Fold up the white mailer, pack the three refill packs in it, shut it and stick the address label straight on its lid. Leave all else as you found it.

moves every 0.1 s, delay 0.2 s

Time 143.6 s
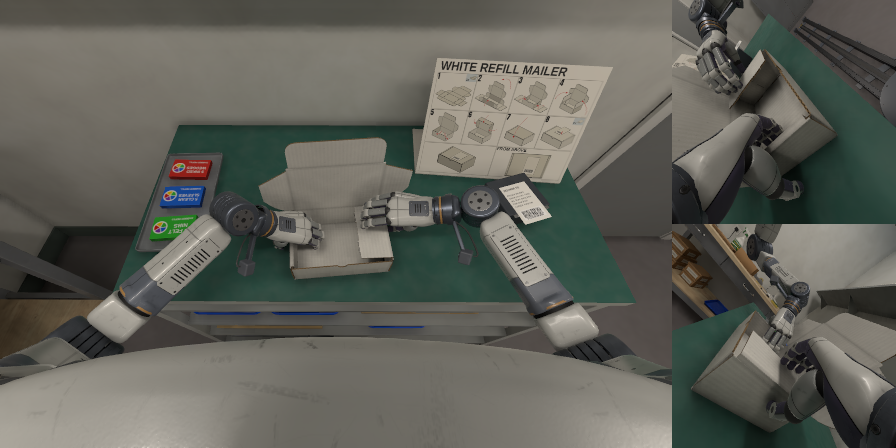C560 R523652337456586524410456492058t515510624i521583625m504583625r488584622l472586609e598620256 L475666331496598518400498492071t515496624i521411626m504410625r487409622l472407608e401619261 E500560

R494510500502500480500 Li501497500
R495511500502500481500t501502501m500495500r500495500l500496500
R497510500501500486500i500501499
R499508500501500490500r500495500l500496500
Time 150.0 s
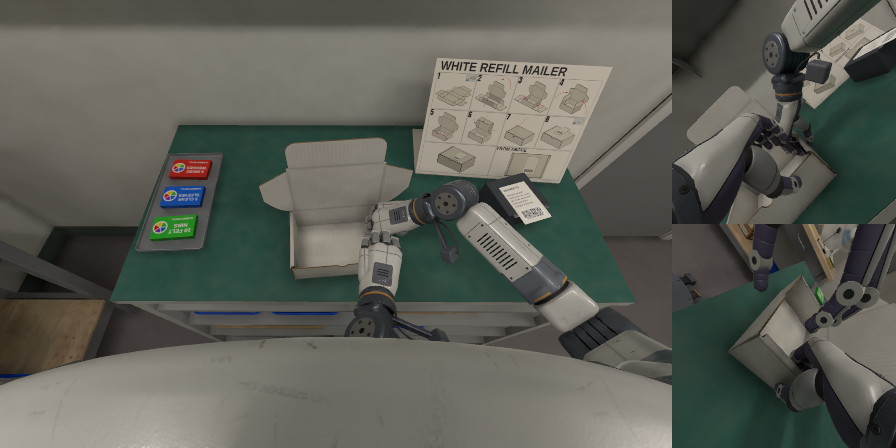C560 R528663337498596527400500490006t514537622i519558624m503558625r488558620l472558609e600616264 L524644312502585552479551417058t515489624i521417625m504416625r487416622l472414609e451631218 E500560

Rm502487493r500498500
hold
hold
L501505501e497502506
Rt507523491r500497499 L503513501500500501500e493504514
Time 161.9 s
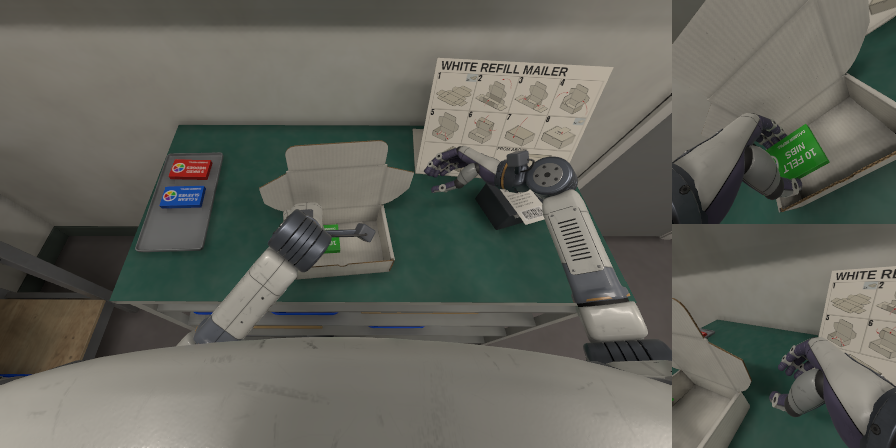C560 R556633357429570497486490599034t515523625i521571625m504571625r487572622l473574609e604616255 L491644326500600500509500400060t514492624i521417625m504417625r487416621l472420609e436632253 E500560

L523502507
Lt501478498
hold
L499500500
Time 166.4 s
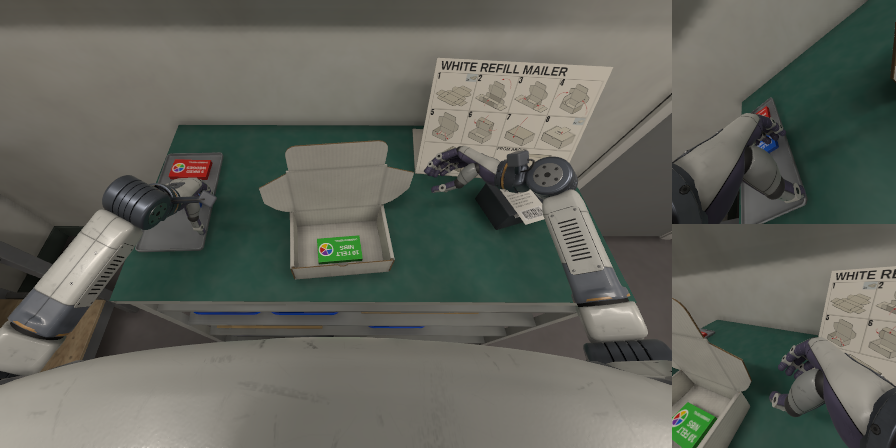C560 R556633357429570497486490598034t515523625i521571625m504571625r487572622l473574609e604616255 L415649348501600500506500400082t515502624i521405626m504404625r487404622l472403606e383608249 E500560

L457508537
L457508537501501500500
L466507530
L482503516
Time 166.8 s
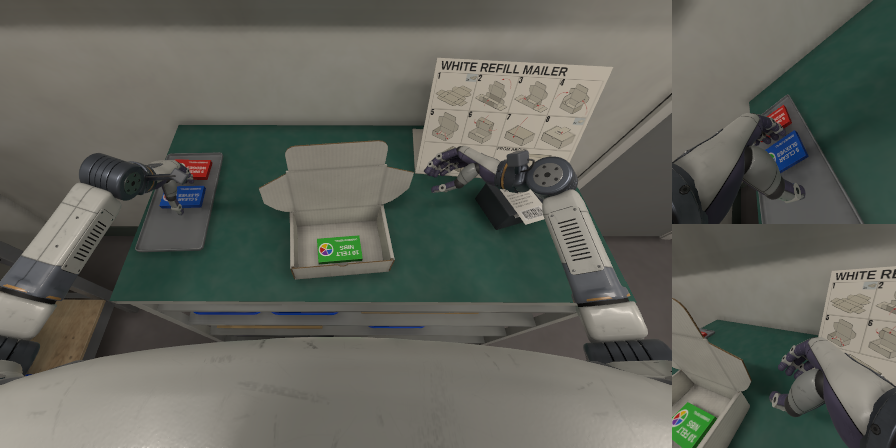C560 R556633357429570497486490598034t515523625i521571625m504571625r487572622l473574609e604616255 L398652363500600499504499400082t515502624i521405626m504404625r487404622l472403606e382605260 E500560

hold
hold
hold
L501513500
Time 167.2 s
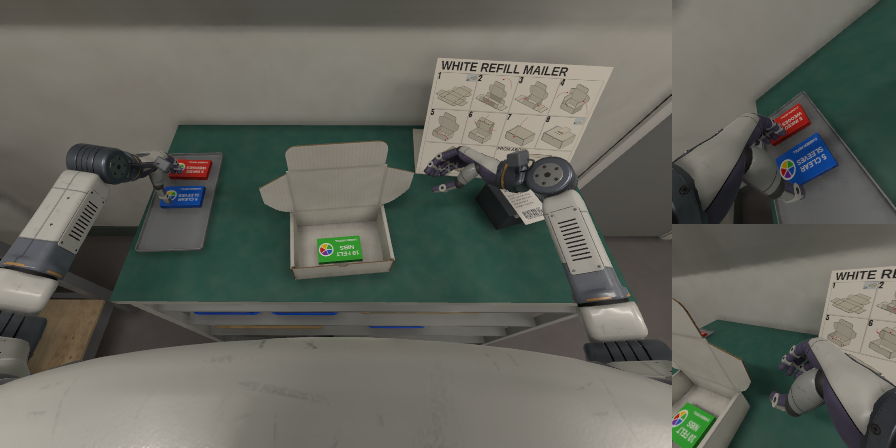C560 R556633357429570497486490599034t515523625i521571625m504571625r487572622l473574609e604616255 L391653369500600500504500400082t515502624i521405626m504404625r487404622l472403606e383604263 E500560

L502526501500501500500
L502531500
L501525500
L501519500
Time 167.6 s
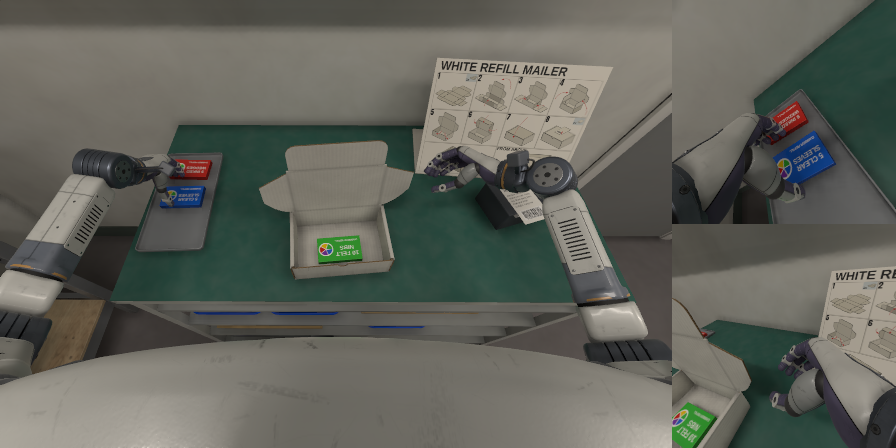C560 R556633357429570497486490599034t515523625i521571625m504571625r487572622l473574609e604616255 L392660369500600500503500400082t515502624i521405626m504404625r487404622l472403606e385607263 E500560

L501515500
L500509500
hold
hold
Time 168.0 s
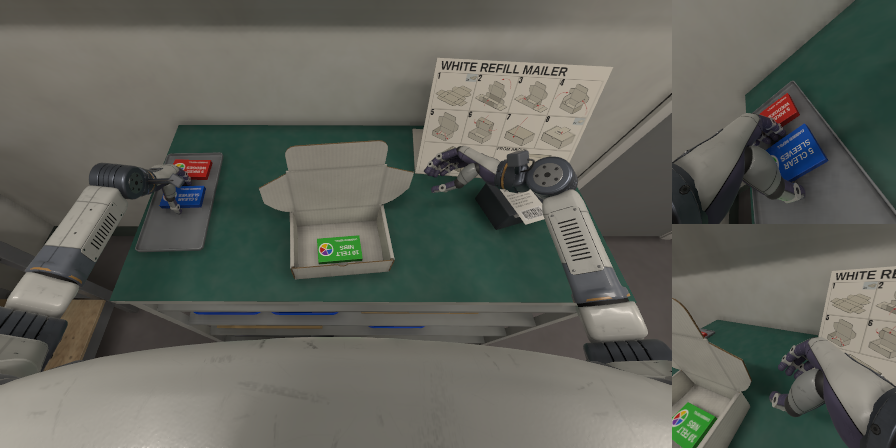C560 R556633357429570497486490598034t515523625i521571625m504571625r487572622l473574609e604616255 L392666370500600500503500400082t515502624i521405626m504404625r487404622l472403606e387608264 E500560

Lt500494500i500505500m500507501r500506500l500505502
Lt500488500i500511500m500513501r500512500l500511503
Li500511500r500512500
Lt500489500i500510500m500511500r500505500l500508501
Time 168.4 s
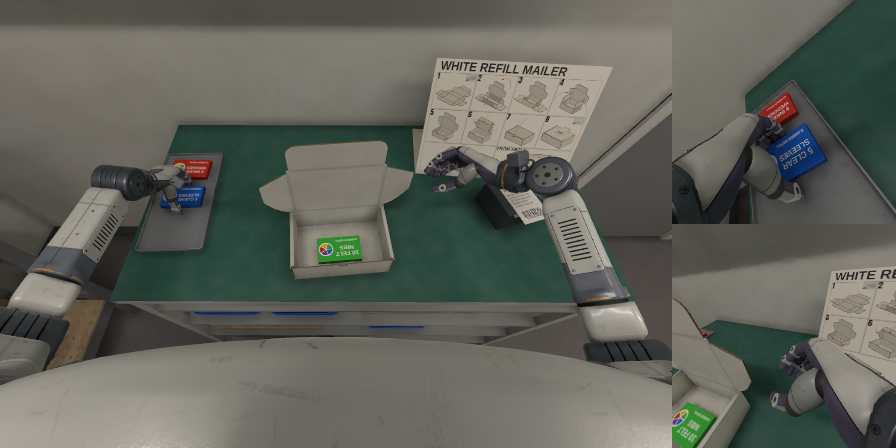C560 R556633358429570497486490598034t515523625i521571625m504571625r487572622l473574609e604616255 L392667370500600501503501400077t515499624i521408626m504406625r487407622l472406607e387608264 E500560

Li500502500m500500499r500503500l500502500
Lt501484499i500505500m500501499
L500501499t501477498i499509499m500502499r500503500
L501491498t501478498m500504500
L504481496t501478497i499514499m500508499l500503500
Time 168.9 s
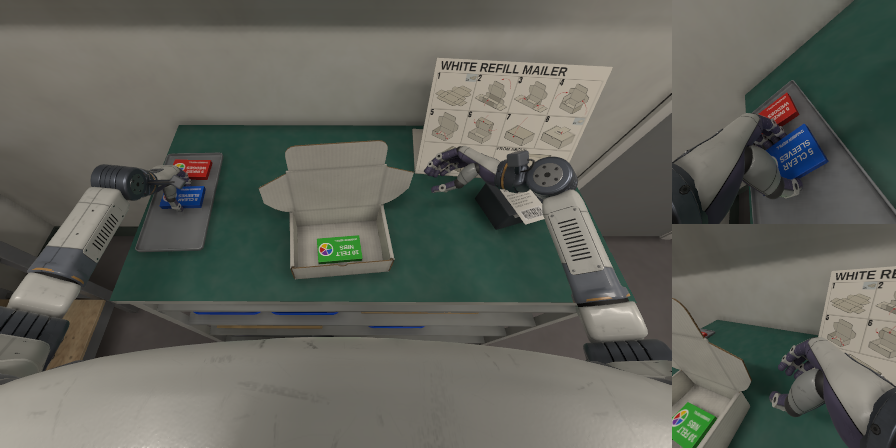C560 R556633358429570497486490598034t515523625i521571625m504571625r487572622l473574609e604616255 L392667370500600500503500400062t515491624i521415626m504414625r487415622l472415609e387608264 E500560

L512475489i500514499
L523478480500499500500t500479497r501504500
L533483471
L539488466500499500500
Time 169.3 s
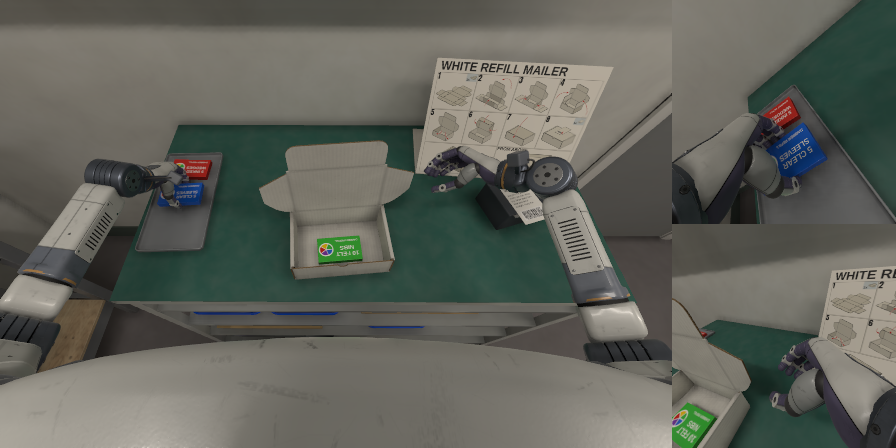C560 R556633357429570497486490599034t515523625i521571625m504571625r487572622l473574609e604616255 L395660366500600500503500400060t516490624i521415625m504415625r487415622l472418609e384607259 E500560

L542489463500499500500
L543489463
L543489463499499500500
L543489463499498500500
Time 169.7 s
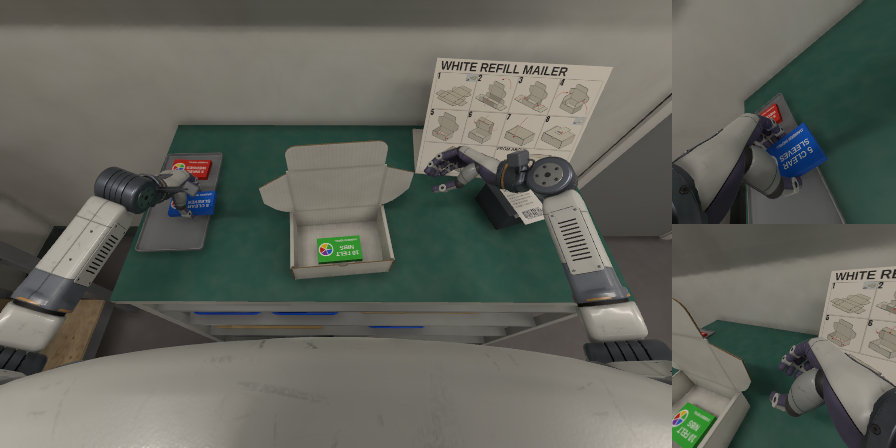C560 R556633357429570497486490598034t515523625i521571625m504571625r487572622l473574609e604616255 L408655354499600501505501400060t516490624i521415625m504415625r488415622l472418609e384609251 E500560

L543489463
L543490463499499499500
L543490465
L545490466499499500500
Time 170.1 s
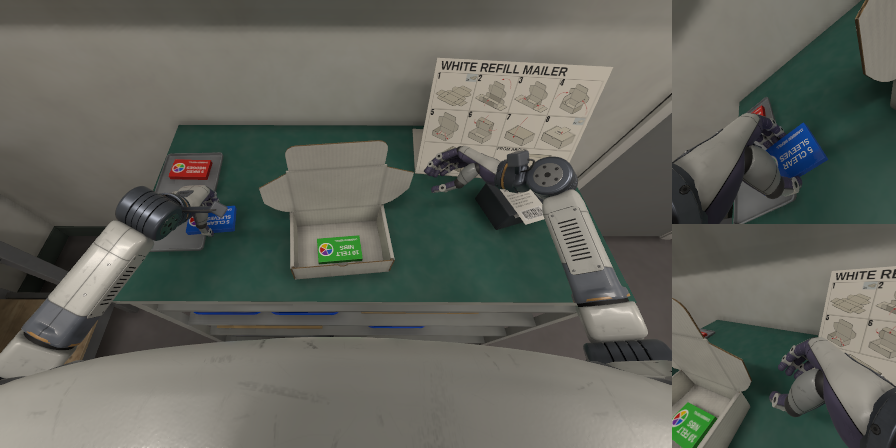C560 R556633357429570497486490598034t515523625i521571625m504571625r487572622l473574609e604616255 L428650337499600501507501400060t516490624i521415625m504415625r488415622l472418609e388614241 E500560

L546491472500499500500
L548493478t499478497e528518504
L551495486e534520512
L552496493499500500500e541521517
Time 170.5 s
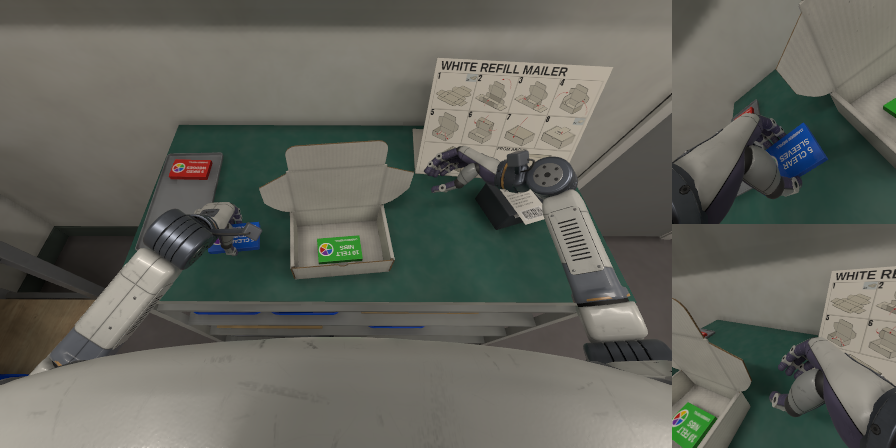C560 R556633357429570497486490598034t515523625i521571625m504571625r487572622l473574609e604616255 L446646325500600501508501400060t516490624i521415625m504415625r488415622l472418609e398621239 E500560

L555497499e547520521
L556499503e548516523
R500500500 L556500506e548513524
L553500507e546510522
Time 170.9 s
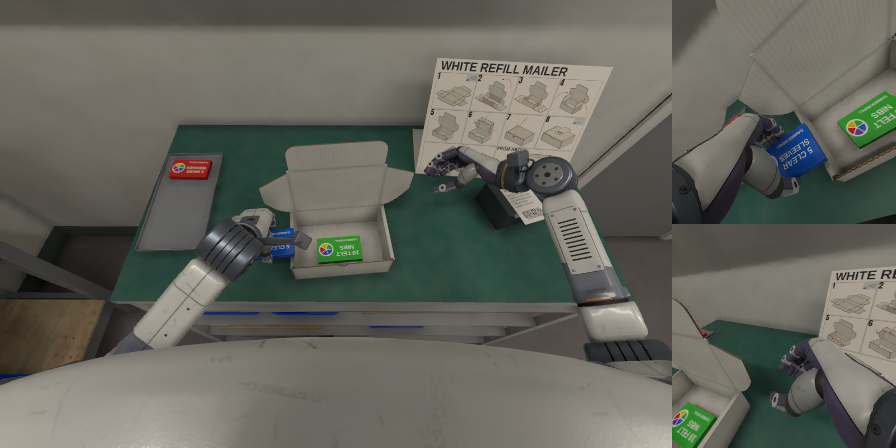C560 R556633357429570497486490598034t515523625i521571625m504571625r487572622l473574609e604616255 L468644322500600500509500400060t515490624i521415625m504415625r488415622l472418609e416629247 E500560

L550501509e544506520
L546502510e539502518
L542503512e535500517
L537503511e531499515
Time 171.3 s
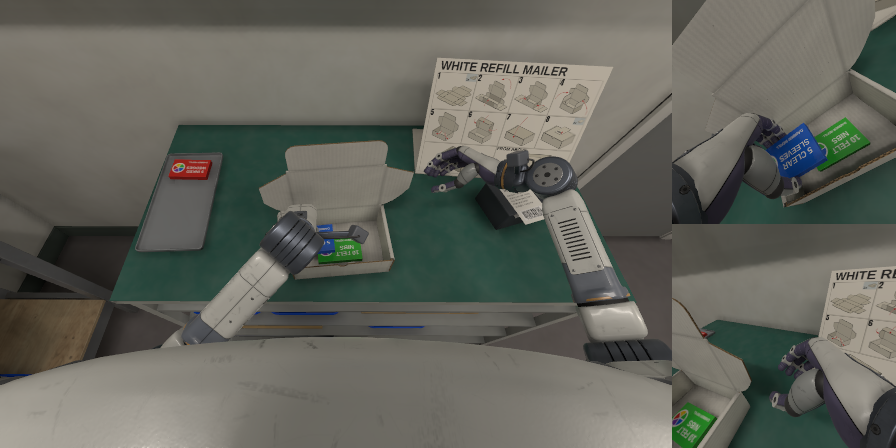C560 R556633357429570497486490598034t515523625i521571625m504571625r487572622l473574609e604616255 L489645325500600500509500400060t515490624i521415625m504415625r488415622l472418609e433632255 E500560

L523502507
hold
hold
hold
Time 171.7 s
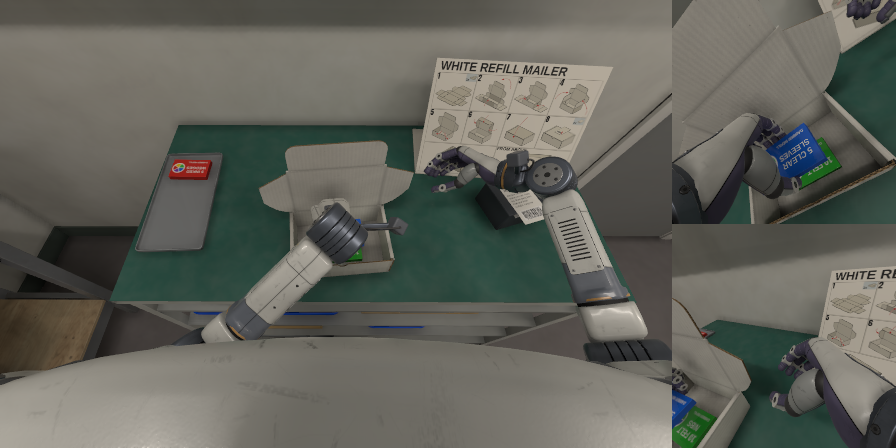C560 R556633357429570497486490599034t515523625i521571625m504571625r487572622l473574609e604616255 L501645329500600500509500400060t515490624i521415625m504415625r488415622l472418609e442631259 E500560

hold
L500516501
L500531502
L500537502500499500500
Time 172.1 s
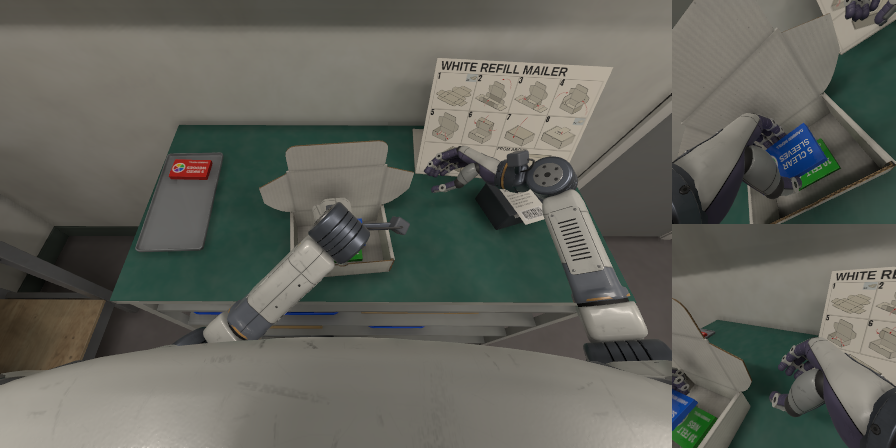C560 R556633357429570497486490598034t515523625i521571625m504571625r487572622l473574609e604616255 L501645329500600500509500400060t515490624i521415625m504415625r488415622l472418609e442631259 E500560

L500532501
L500525500
L500518500
L500509501
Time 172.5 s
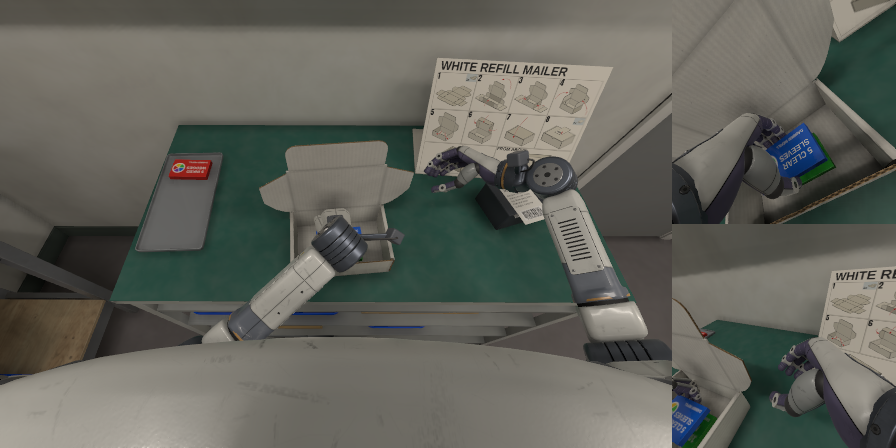C560 R556633357429570497486490598034t515523625i521571625m504571625r487572622l473574609e604616255 L501660329500600500509500400060t515490624i521415625m504415625r488415622l472418609e440632255 E500560

L500504500t499484499i500510500m501505500r500503500
Lt500494500i500503500m500502500r500501500
Lt500501500i500499500m500499500r500499500l500499500
Lt500503500i500497500m500497500r500496500l500496500
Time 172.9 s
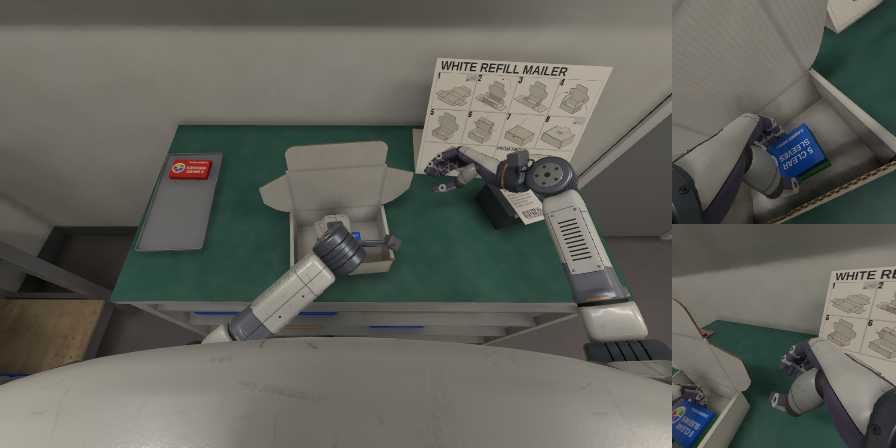C560 R556633357429570497486490598034t515523625i521571625m504571625r487572622l473574609e604616255 L501663330500600500510500400060t515490624i521415625m504415625r487415622l472418609e439632254 E500560

Lt500504500i500495500m500495500r500495500l501497500
Lt500508500i500492500m500492500r500492500l500490498
Lt500506500i500495500m500495500r500495500l500491498
Li500498500m500498500
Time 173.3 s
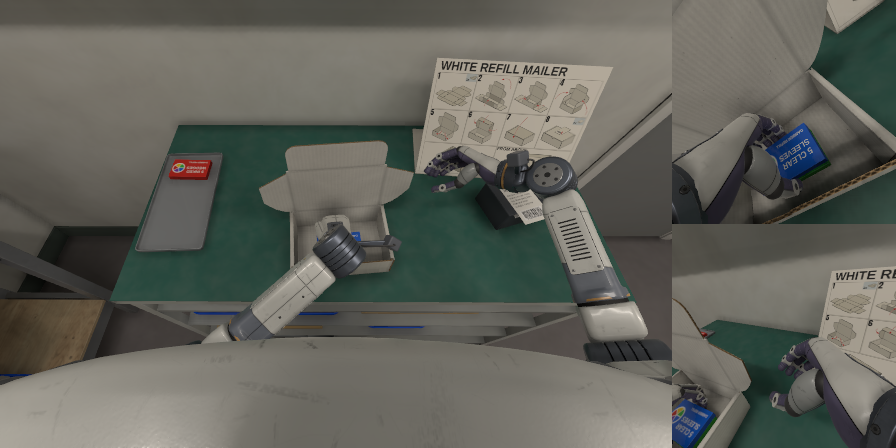C560 R556633357429570497486490598034t515523625i521571625m504571625r487572622l473574609e604616255 L501663329500600500509500400071t515496625i521410625m504410625r487410622l473414609e439632254 E500560

L499497500t500503500i500498500m500498500r500497500l500495499
L498484500l500497499e498499505
L495469499e498498508
L487460496m500499500e494498507
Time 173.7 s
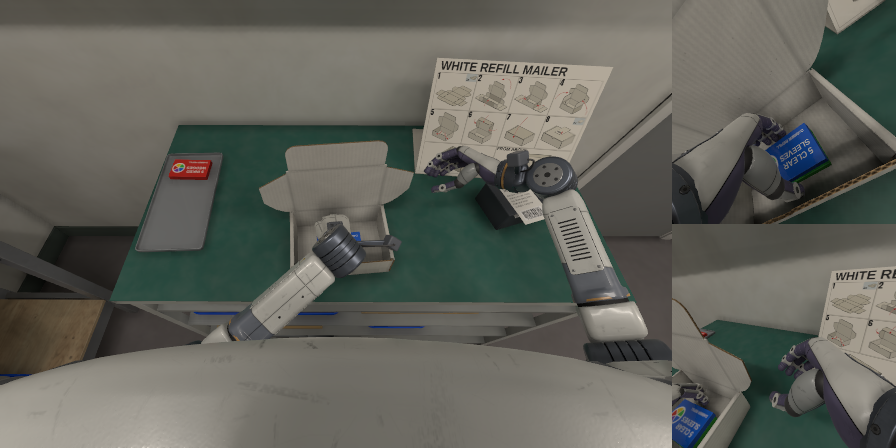C560 R556633357429570497486490598034t515523625i521571625m504571625r487572622l473574609e604616255 L501661329500600500509500400080t515501624i521406625m504406625r487405622l472404607e439632255 E500560

L477459492500501500500
L464468487500502500500
L453480484500503500500
L445489484
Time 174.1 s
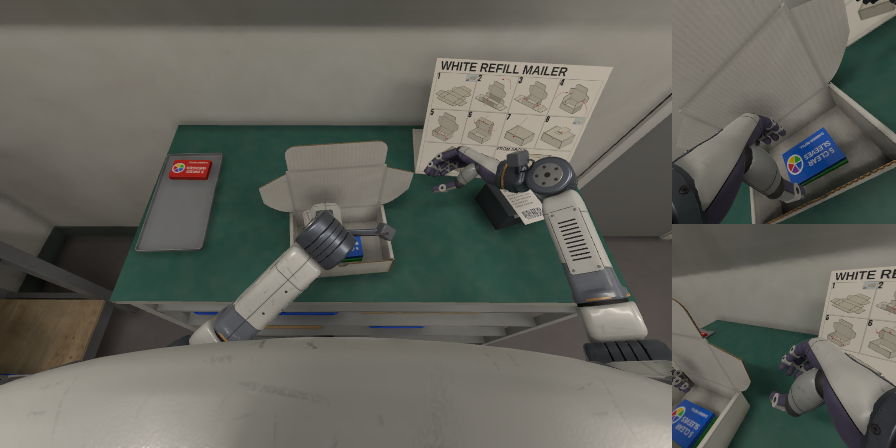C560 R556633357429570497486490598034t515523625i521571625m504571625r487572622l473574609e604616255 L495647327500600501509501400081t515502624i521405625m504405625r487404622l472404606e436632256 E500560

L444493487
L443496490e449487479
L444499493e449483479
L445501500500499501500e453480481
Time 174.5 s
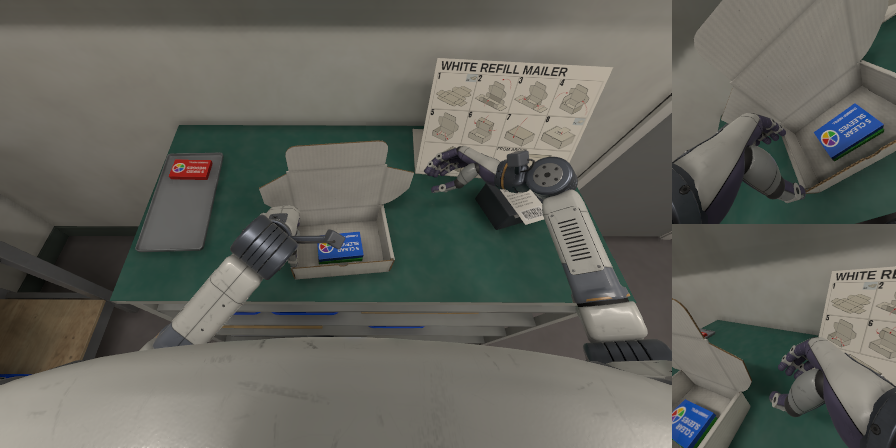C560 R556633357429570497486490598034t515523625i521571625m504571625r487572622l473574609e604616255 L473642321501600501506501400081t515502624i521405625m504405625r487404622l472404606e420630248 E500560

L447503508500498500500
L451504518
L455505527
L459505536500501501500
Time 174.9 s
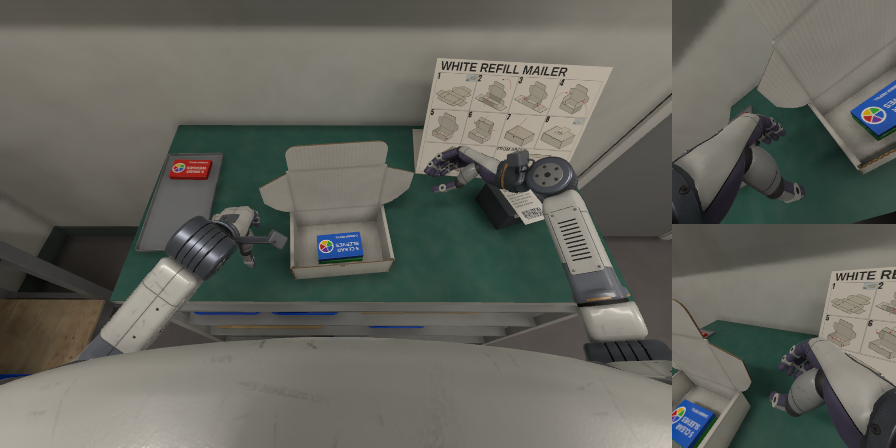C560 R556633358429570497486490598034t515523625i521571625m504571625r487572622l473574609e604616255 L449643324501600501508501400081t515502624i521405625m504405625r487404622l472404606e397621240 E500560

L462506542
L463506546500502500500
L464506547
L464506547500502500500
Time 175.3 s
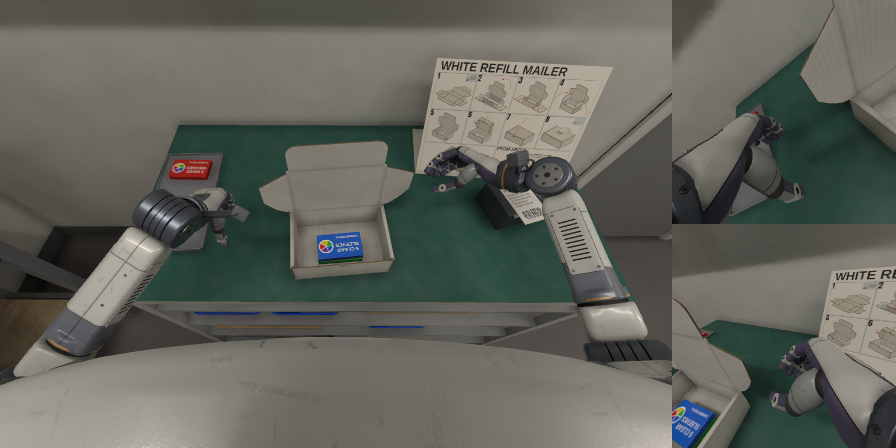C560 R556633357429570497486490599034t515523625i521571625m504571625r487572622l473574609e604616255 L434645337500600500507500400081t515502624i521405625m504405625r487404622l472404606e391616244 E500560

L465507546501502500500
L464507547501502500500
L465507546501502500500
L464507547
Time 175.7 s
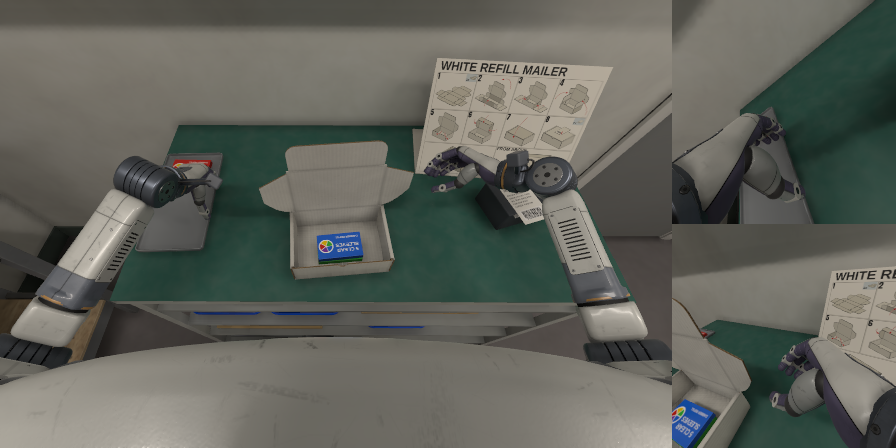C560 R556633357429570497486490598034t515523625i521571625m504571625r487572622l473574609e604616255 L418648359501600500503500400081t515502624i521405625m504405625r487404622l472404606e388612258 E500560

L464507546501502501500
L465507546500502501500
L465507546500502501500
L466507546501502500500
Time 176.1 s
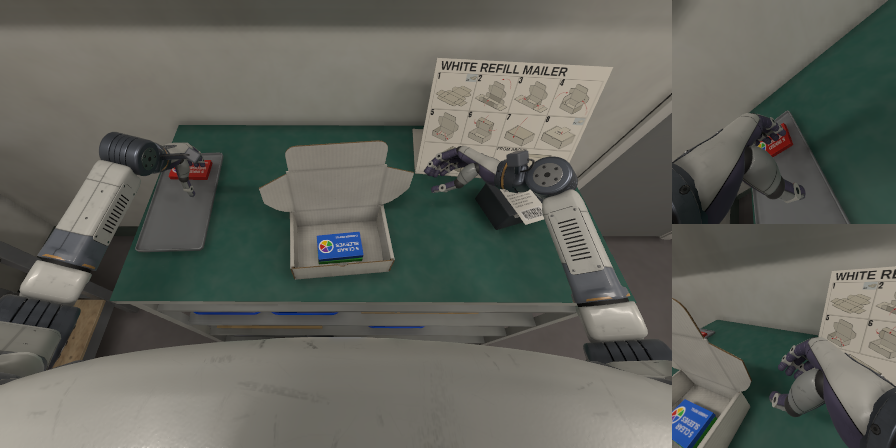C560 R556633357429570497486490598034t515523625i521571625m504571625r487572622l473574609e604616255 L403651378500600500501500400081t515502624i521405625m504405625r487404622l472404606e390607272 E500560

L468506544501502500500
L479504528
hold
hold
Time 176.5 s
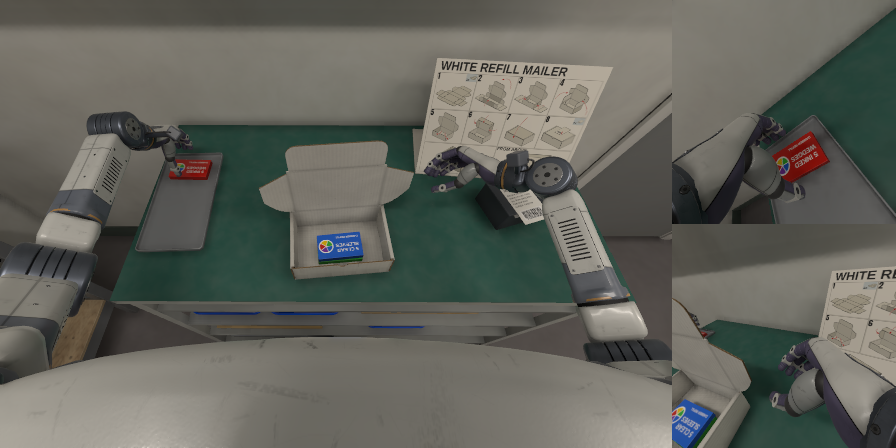C560 R556633357429570497486490599034t515523625i521571625m504571625r487572622l473574609e604616255 L390653394501600500498500400081t515502624i521405625m504405625r487404622l472404606e396600288 E500560

L501500499
hold
L501508501
L502520501
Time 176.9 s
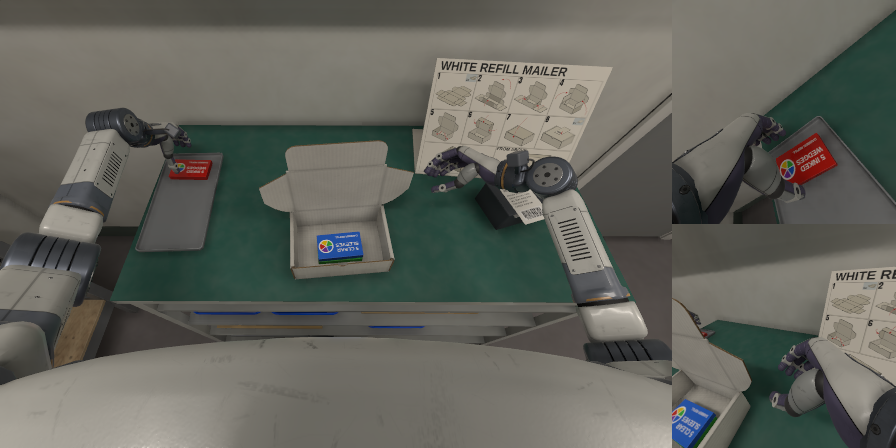C560 R556633358429570497486490598034t515523625i521571625m504571625r487572622l473574609e604616255 L390653394500600500498500400081t515502624i521405625m504405625r487404622l472404606e396600289 E500560

L501527501500501501500
L500526500
L501522500
L501518500
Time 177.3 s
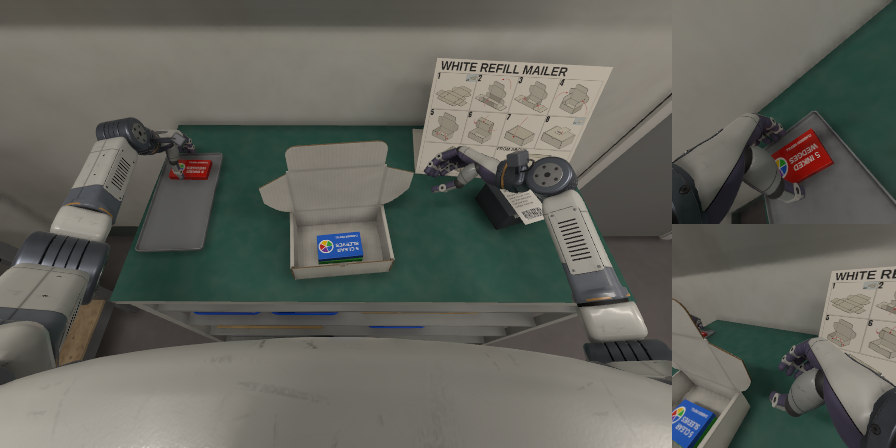C560 R556633357429570497486490598034t515523625i521571625m504571625r487572622l473574609e604616255 L390662395500600500497500400081t515502624i521405625m504405625r487404622l472404606e400601290 E500560

L500512500
L500506500
hold
hold
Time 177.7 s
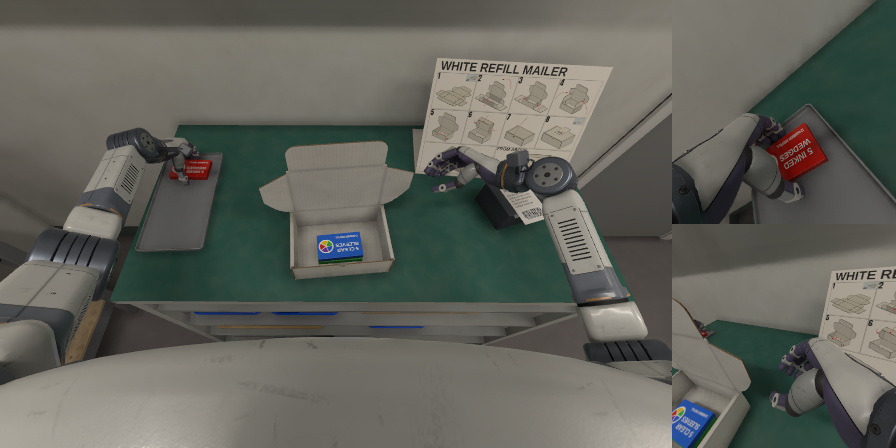C560 R556633358429570497486490598034t515523625i521571625m504571625r487572622l473574609e604616255 L391667395500600501497501400081t515502624i521405625m504406625r487404622l472404606e402602292 E500560

Lt500489500i500512500m500512500r500511500l500510503
Ll500511503
Lt500489500i500511500m500512500r500511500
Lt500490500l500505500
Lt500497500i500501500m500501500r500506500l500505500
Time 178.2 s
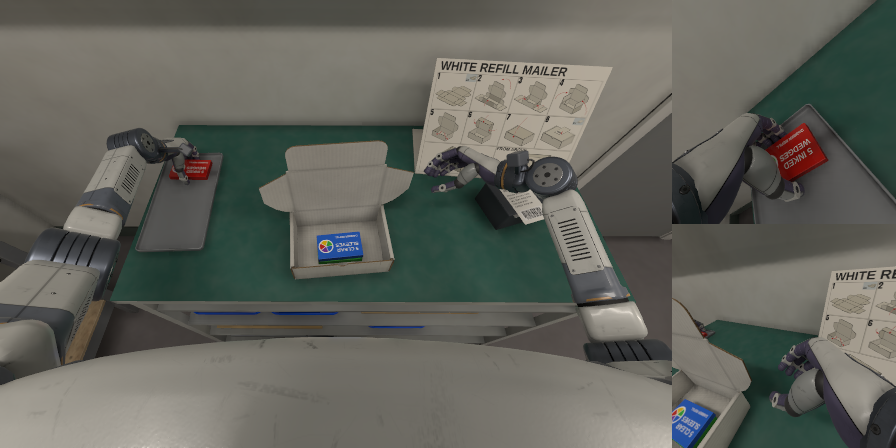C560 R556633358429570497486490598034t515523625i521571625m504571625r487572622l473574609e604616255 L391667395499600501497501400068t515497624i521414626m504413625r487412622l472412609e402602292 E500560

Lt501489500i500505500m500502500
Lt501481499i500510499m500505499r500502499
Lt501477498i500511499r500502499
L500497499t501476498i500512499m500507499r500503499l500502500
